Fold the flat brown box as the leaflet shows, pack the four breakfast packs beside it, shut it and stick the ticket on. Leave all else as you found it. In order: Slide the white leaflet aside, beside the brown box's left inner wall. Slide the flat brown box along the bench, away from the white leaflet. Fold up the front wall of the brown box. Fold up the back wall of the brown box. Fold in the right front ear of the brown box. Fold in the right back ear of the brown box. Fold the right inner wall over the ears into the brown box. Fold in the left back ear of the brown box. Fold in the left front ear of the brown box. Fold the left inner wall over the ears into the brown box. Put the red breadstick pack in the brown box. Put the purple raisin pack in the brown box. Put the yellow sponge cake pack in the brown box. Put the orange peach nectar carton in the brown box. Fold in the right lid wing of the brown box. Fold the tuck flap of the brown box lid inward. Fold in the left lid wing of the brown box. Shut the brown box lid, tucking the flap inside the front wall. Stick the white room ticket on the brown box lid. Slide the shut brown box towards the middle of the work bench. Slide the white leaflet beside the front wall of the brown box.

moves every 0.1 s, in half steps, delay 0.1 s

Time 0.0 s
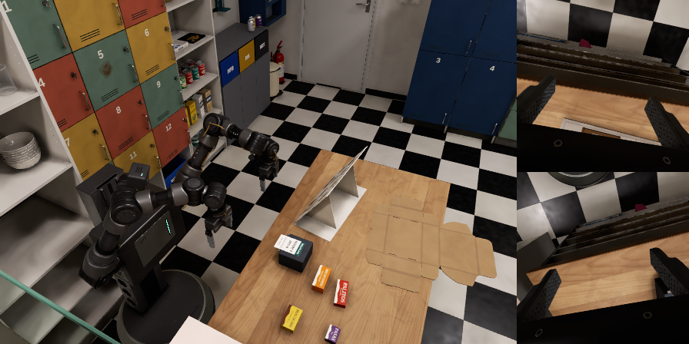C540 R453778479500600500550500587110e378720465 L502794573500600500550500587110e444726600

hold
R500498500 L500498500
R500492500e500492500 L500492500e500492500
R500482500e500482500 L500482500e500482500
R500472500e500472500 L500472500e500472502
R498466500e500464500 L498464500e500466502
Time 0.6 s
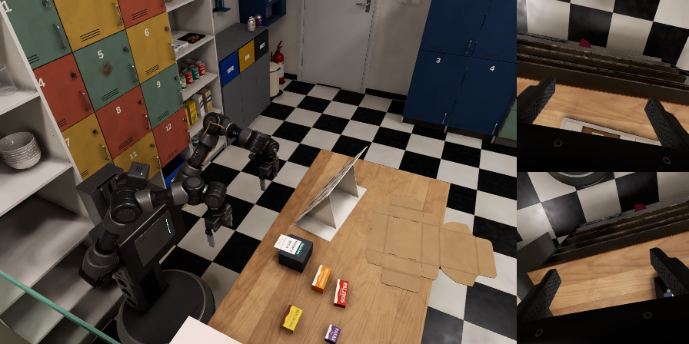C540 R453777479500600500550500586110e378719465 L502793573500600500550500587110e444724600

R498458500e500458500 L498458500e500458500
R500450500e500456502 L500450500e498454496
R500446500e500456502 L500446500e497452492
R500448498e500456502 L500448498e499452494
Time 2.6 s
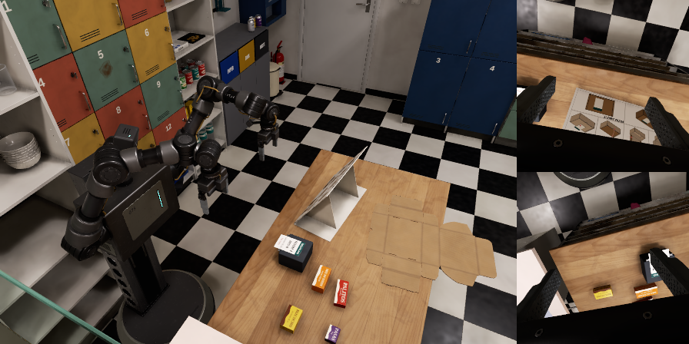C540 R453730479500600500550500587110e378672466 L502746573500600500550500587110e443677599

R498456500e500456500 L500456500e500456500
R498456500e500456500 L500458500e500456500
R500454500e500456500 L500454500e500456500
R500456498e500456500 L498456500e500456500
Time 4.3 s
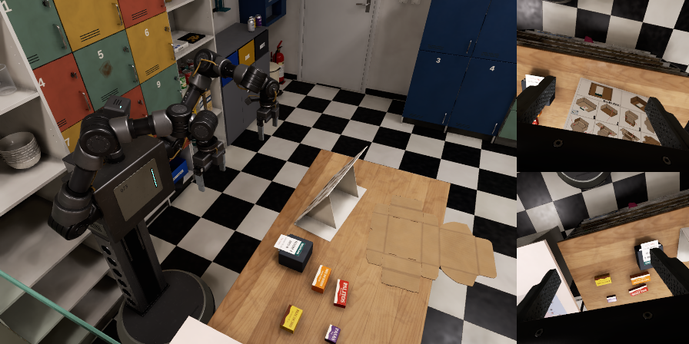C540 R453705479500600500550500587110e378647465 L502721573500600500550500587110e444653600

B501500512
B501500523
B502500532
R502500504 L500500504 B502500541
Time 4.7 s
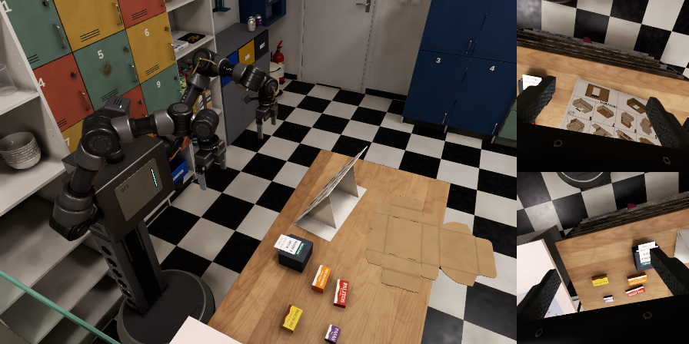C540 R454705482500600500547500588110e380647466 L501721578500600500547500588110e441653603

B503500548
B503500555
L498498502 B504500562
B504500569
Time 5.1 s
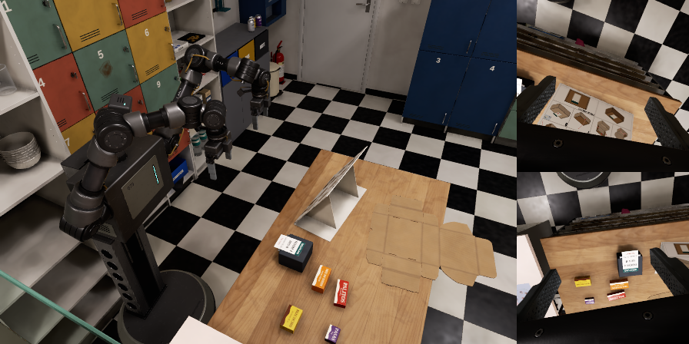C540 R461705499500600500533500594110e391647473 L491721601500600500533500594110e426653618

R498498502 B504500574
B504500579
B505500581
B505500583
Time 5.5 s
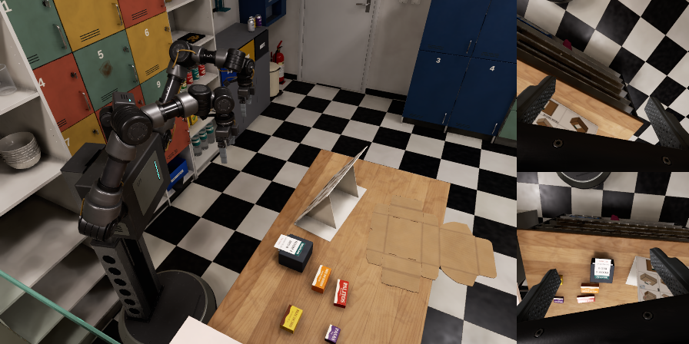C540 R464705521500600500514500599110e399647480 L474721627500600500514500599110e410653630

L498498500 B505500585
R500500498 B505500586
B505500584
B505500583
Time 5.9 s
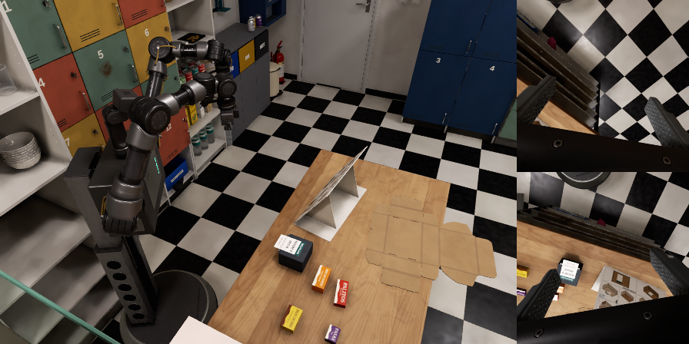C540 R462705552500600500487500599110e412647497 L443721657500600500487500599110e377653643

B504500580
L500500498 B504500575
B504500571
B504500566
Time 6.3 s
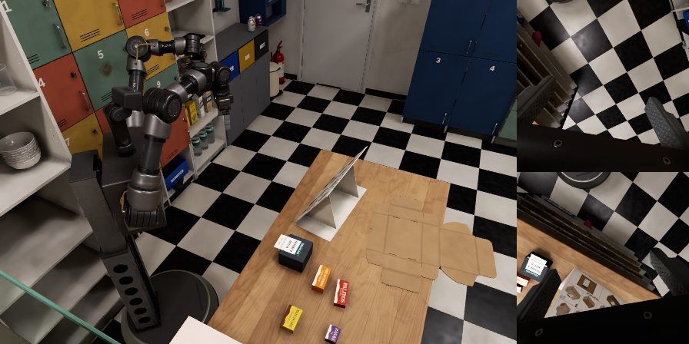C540 R454705577500600500465500594110e417647511 L411721674500600500465500594110e351653646

L502498498 B504500559
B503500551
B503500543
B502500534
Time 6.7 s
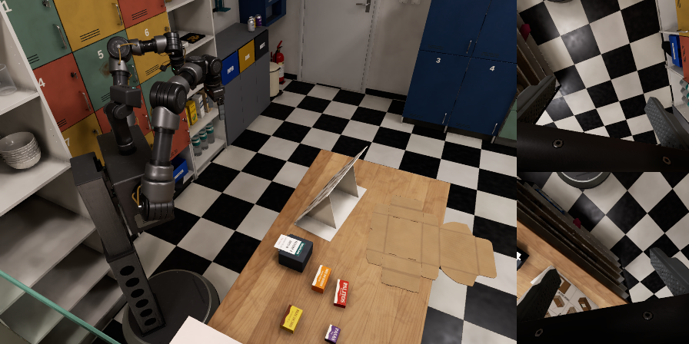C540 R444705593500600500450500586110e419647522 L386721682500600500450500586110e333653644

R502498496 L502498496 B502500526
B501500516
R502500496 L504500498 B501500507
L504500498 B503500503
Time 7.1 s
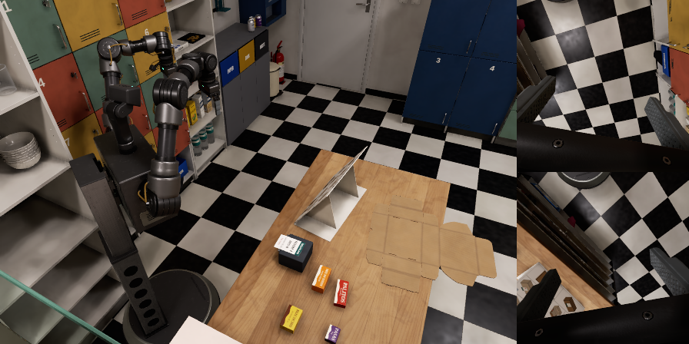C540 R440705599500600500444500583110e420647525 L376721684500600500444500583110e327653643

B510500504
B518500508
B527500514
B534501519
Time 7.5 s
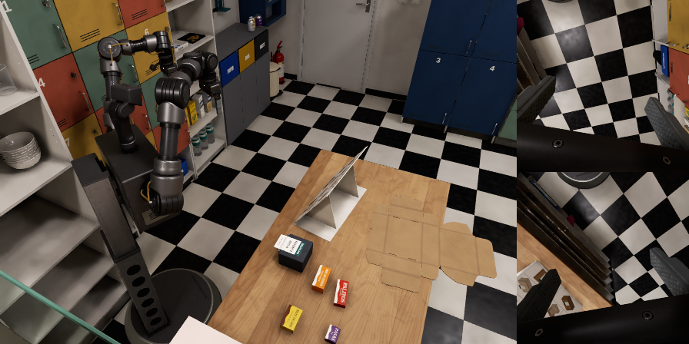C540 R443704602500600500443500582110e425646530 L378720686500600500443500582110e330652646

B541501523
B548501524
B554501526
R504500502 B558502530
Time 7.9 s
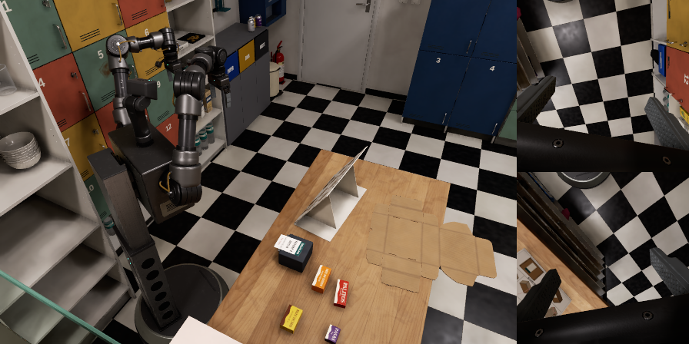C540 R451705616500600500438500579110e436647542 L381721697500600500438500579110e335652653

B564502533
L500502504 B568502533
B571502533
B573503536
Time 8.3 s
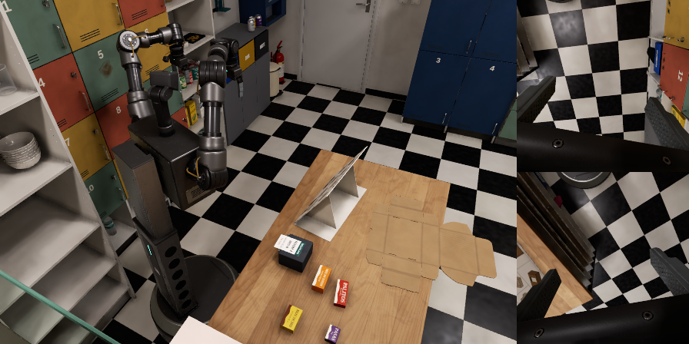C540 R464705644500600500430500572110e460647571 L387721717500600500430500572110e347653670

L500500500 B574503537
B574503536
B573502534
B572502534
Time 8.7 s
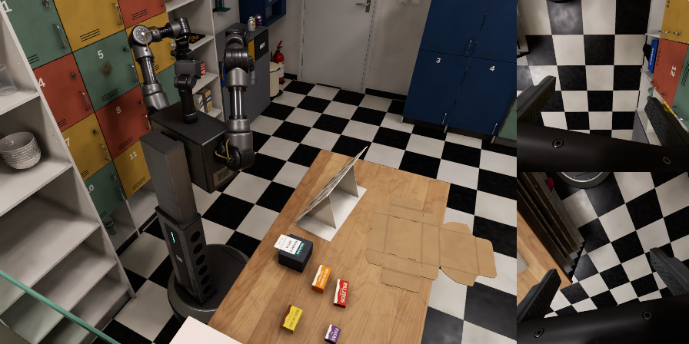C540 R474705670500600500424500565110e474647594 L390721735500600500424500565110e353653682

B569502534
B567502534
B563502531
B557502528
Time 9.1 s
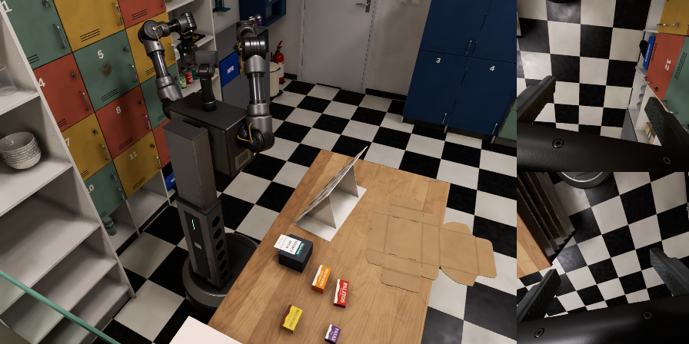C540 R483705702500600500417500556110e493647629 L392721758500600500417500556110e362653703

B552502525
B546501521
L500498496 B538501517
L502498496 B531501515
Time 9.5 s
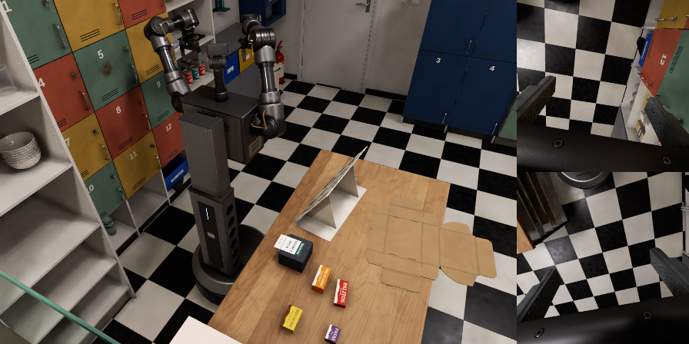C540 R487705724500600500413500550110e501647650 L392721773500600500413500550110e366653714

R499498494 B524501512
B516501507
B508501503
B502501499
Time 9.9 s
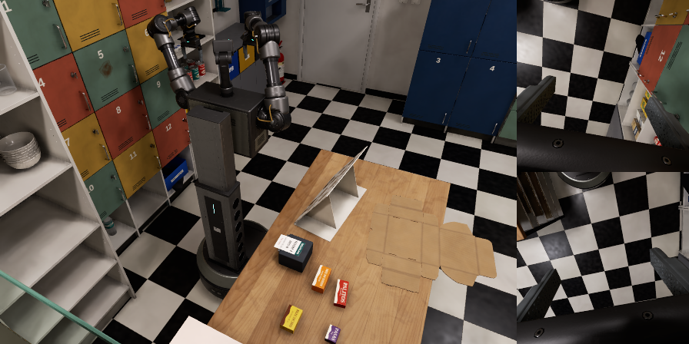C540 R488705733500600500412500547110e504647657 L392721778500600500412500547110e367652719

B500501493
B499501486
B500501478
R504502500 L504500502 B500501471
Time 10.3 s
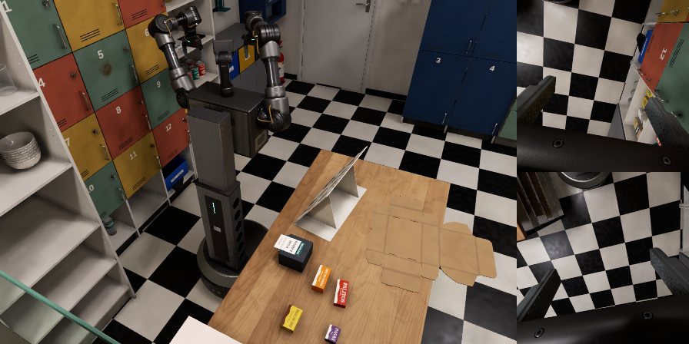C540 R489705731500600500413500549110e505647657 L395721779500600500413500549110e369652721

L506500503 B501501463
R504500498 B500501457
B500501451
B500501445
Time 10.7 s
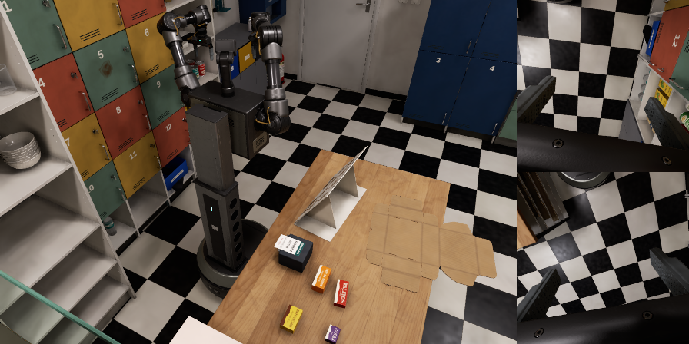C540 R502705726500600500419500559110e509646649 L414721785500600500419500559110e383652731

B501501439
R502500500 L502500500 B501501435
R504500500 L504500500 B501501430
B501501425
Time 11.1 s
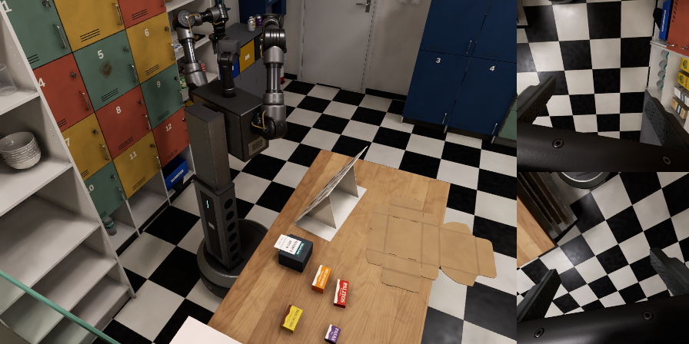C540 R517705717500600500429500571110e511646640 L439721788500600500429500571110e398652739

B501501421
B501501420
B501501417
B501501414
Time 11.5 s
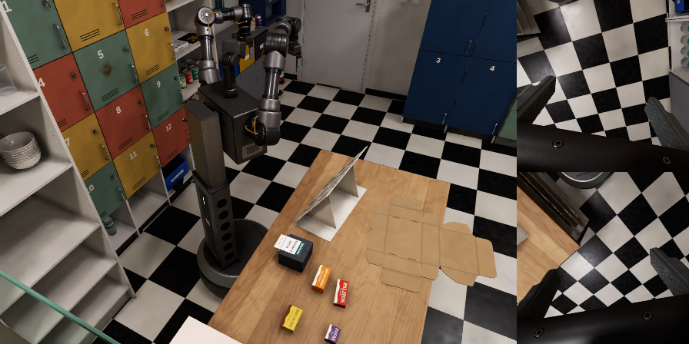C540 R539705696500600500450500586110e513646622 L481721786500600500450500586110e433652749

R500500498 B501501413
B502501412
B502501412
B502501413
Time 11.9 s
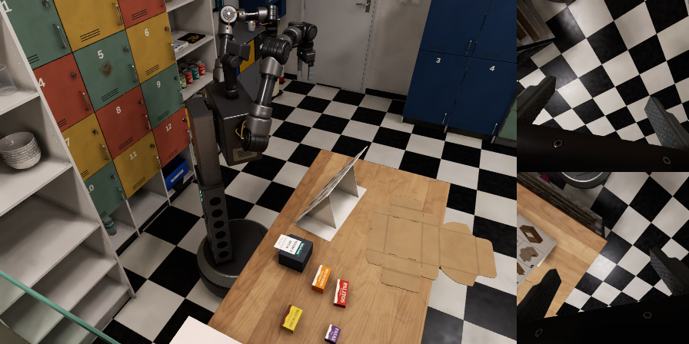C540 R554705671500600500473500596110e511646606 L521721772500600500473500596110e465652749

B501501413
B501501416
B502501419
B502501421
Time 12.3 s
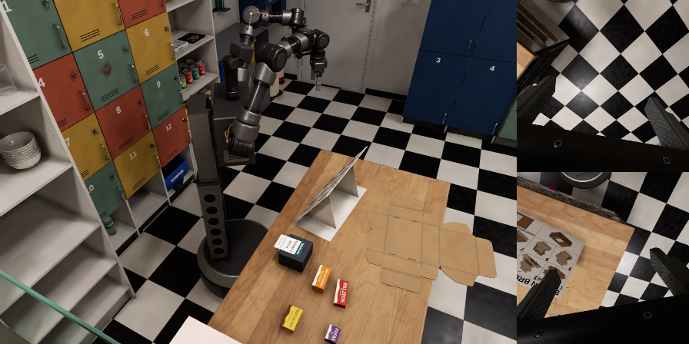C540 R562705644500600500498500600110e504646591 L555721750500600500498500600110e495652741

B502501424
B501501428
B501501434
R498500502 B501501439
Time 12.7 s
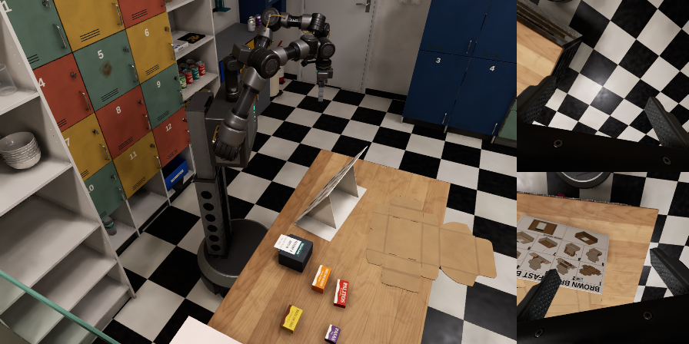C540 R564705619500600500520500598110e495646581 L580721724500600500520500598110e518652729

B502502445
B502502450
B502502455
L500500502 B501502462
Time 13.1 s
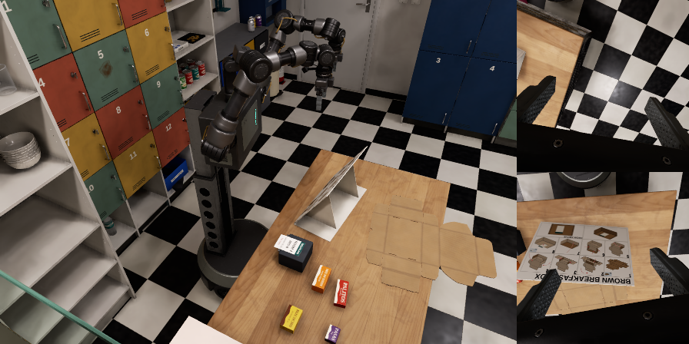C540 R561705603500600500533500594110e490646575 L592721704500600500533500594110e530652720

B501502469
R498498502 B501502477
R498498504 B501502484
L500500504 B501502491
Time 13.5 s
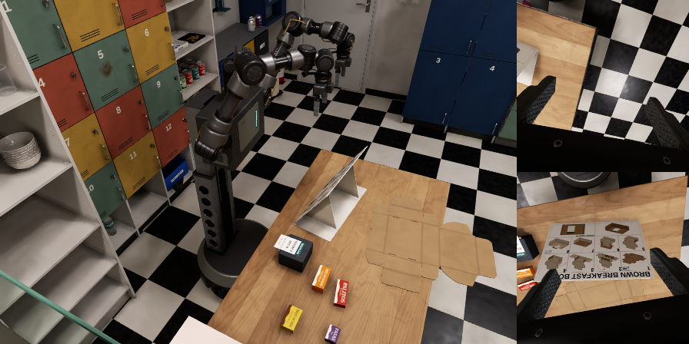C540 R559705591500600500543500590110e485647572 L600721690500600500543500590110e540652711

hold
hold
hold
L498500500
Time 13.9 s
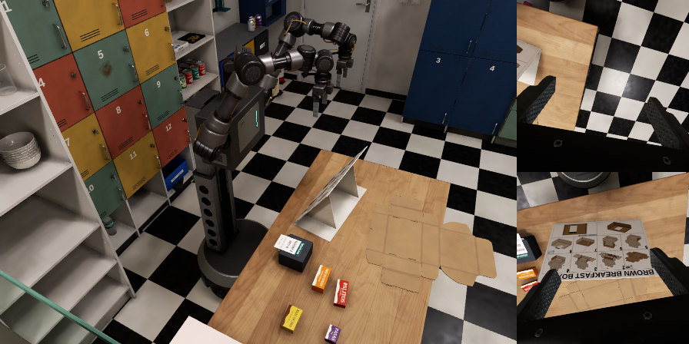C540 R559705591500600500543500590110e485646571 L601721688500600500543500590110e540652711

hold
R500500500
hold
hold
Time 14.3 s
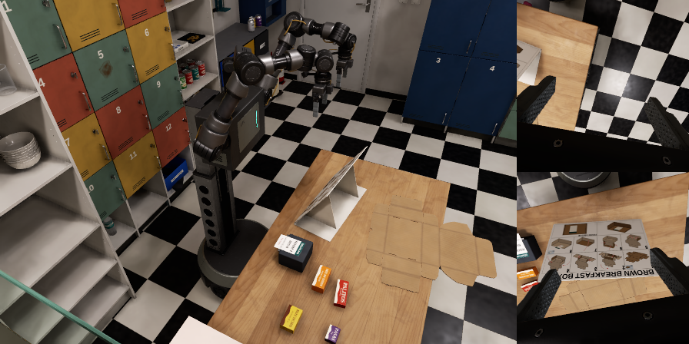C540 R559705591500600500543500590110e485647571 L601721688500600500543500590110e540653711

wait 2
B500500500
L500498504498502500500
L501498510494506499500
L502498518490510499500
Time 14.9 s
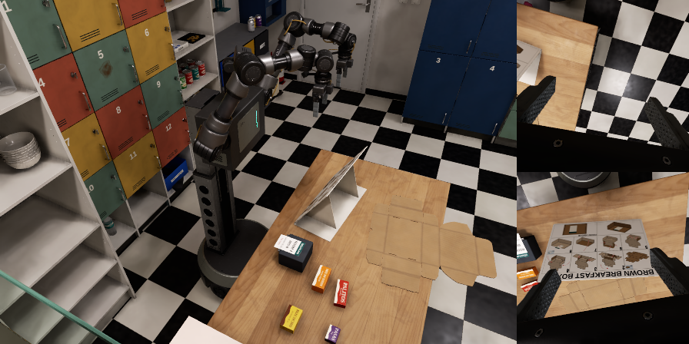C540 R559705591500600500543500590110e485647571 L601721689500600498545501589110e540653712

L501498528486514498500
L502498536482518496500e481510540
L503500543478522495500e476514550
L502502549475526493500e475520557
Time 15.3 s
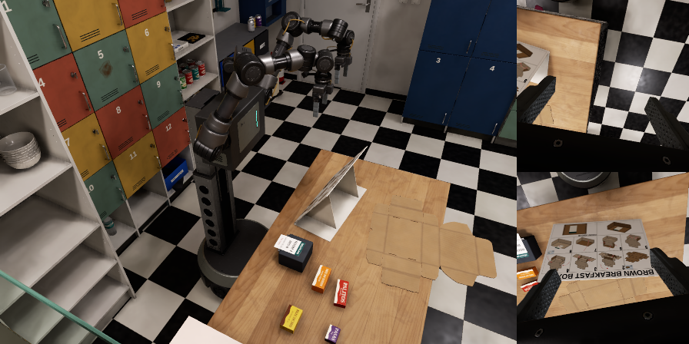C540 R559705591500600500543500590110e485647571 L601720695501599488554509584110e537655718

L500506554471532489500e472530569
L501510559468538484500e469538573
L501516563464542480500e471546577
L499524562463544475500e472554579
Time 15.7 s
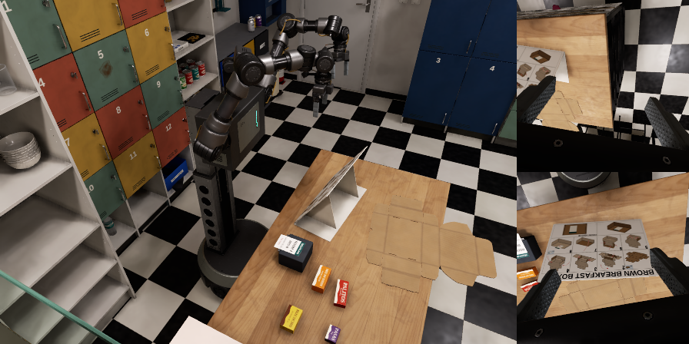C540 R559705591500600500543500590110e485647571 L601722708505593463576520561110e530662735

L499532558461548469500e472566579
L500540554460552461500
L499548546459554455500
L499556538460554449500
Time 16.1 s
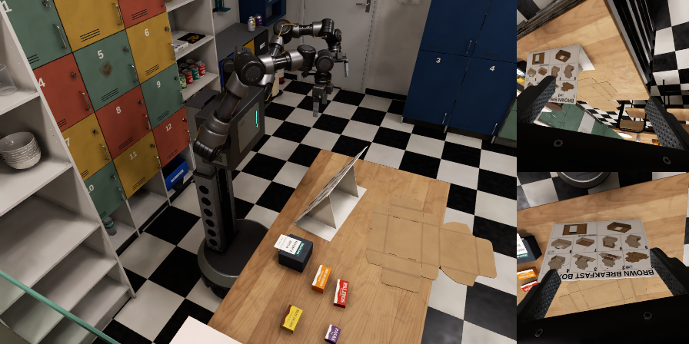C540 R559705591500600500543500590110e485647571 L601730719510576436596509525110e525678750

L501562526460556443500
L503568512461554437500
L504570498460554431500
L506572485461552425500
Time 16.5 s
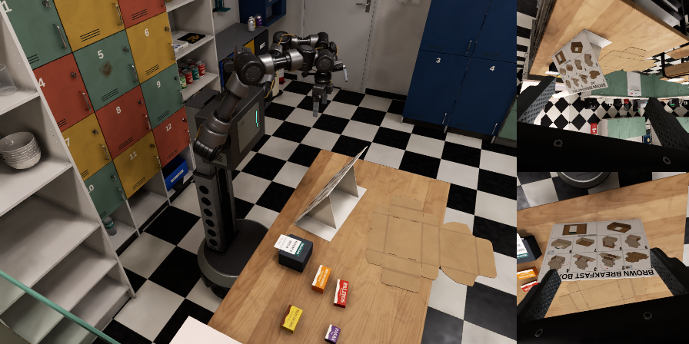C540 R559705591500600500543500590110e485647571 L601742723509554417596474494110e524693759

L508572471463550423500
L507568457463548421500
L507564444463546419500
L508556434464542417500
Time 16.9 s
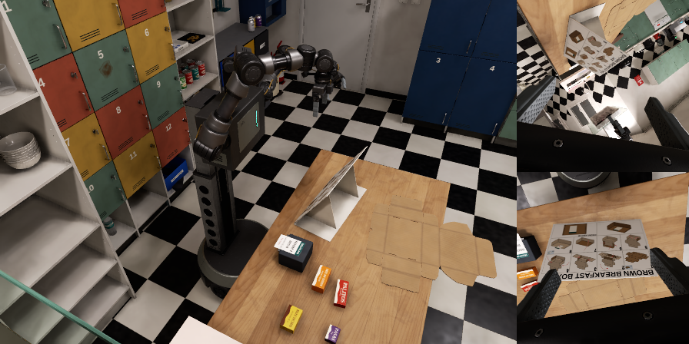C540 R559705591500600500543500590110e485647571 L602756716499527404561424478110e530714763

L507548428464538417500
L505540426463536419500
L505532424465536421500
L501526424465534425500e562544457
